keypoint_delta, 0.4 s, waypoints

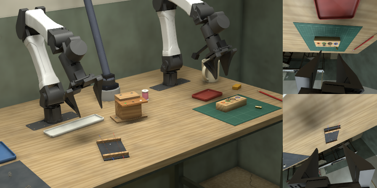R -189 549 1442, 41 79 -45, 88 -22 42, 75. L 289 542 1760, 34 85 -40, 86 -11 51, 49. Camera 1459, -1 33 94, 100 4 0

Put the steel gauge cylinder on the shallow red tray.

L530510427466523526488517539
